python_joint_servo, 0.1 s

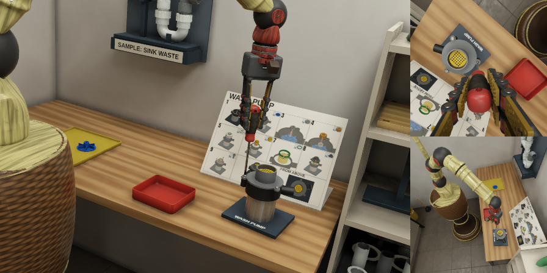R joints 47 21 28 78 0 54 -84, 468 -463 295, 0 1 -100, -59 80 0, 30. Torso joints 309. Base. Camera -635 -738 666, 88 32 -36, 38 -92 11
arm.servo_j([0.817, 0.367, 0.481, 1.355, 0.007, 0.939, -1.459])
arm.gripper.move(0.030)
torso.move(0.309)
base.move(0.000, 0.000, 0.000)

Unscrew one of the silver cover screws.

arm.servo_j([0.817, 0.368, 0.483, 1.357, -0.002, 0.936, -1.994])
arm.gripper.move(0.021)
